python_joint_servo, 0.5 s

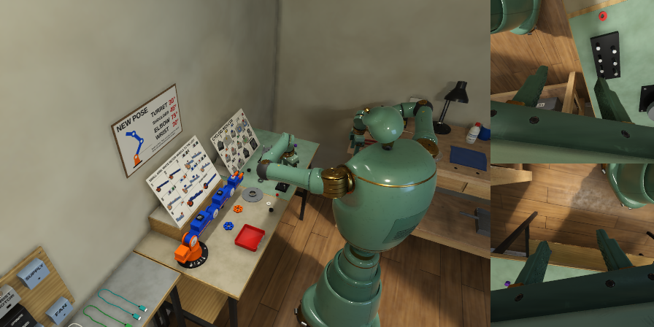R joints 112 49 -119 111 -108 84 -29, 436 -240 248, 1 1 -100, -89 45 0, 65. L joints 79 36 -84 91 -123 96 125, 488 147 194, -4 -19 -98, 98 17 -7, 66. Torso joints 408. Base. Camera -698 960 1354, 72 -32 -62, -42 -91 -1
right.servo_j([1.961, 0.848, -2.085, 1.929, -1.884, 1.462, -0.514])
right.gripper.move(0.065)
left.servo_j([1.372, 0.633, -1.463, 1.591, -2.151, 1.668, 2.183])
left.gripper.move(0.066)
torso.move(0.408)
base.move(0.000, 0.000, 0.000)

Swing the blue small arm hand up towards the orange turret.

left.servo_j([0.936, 0.896, -1.072, 1.569, -1.623, 1.121, 1.578])
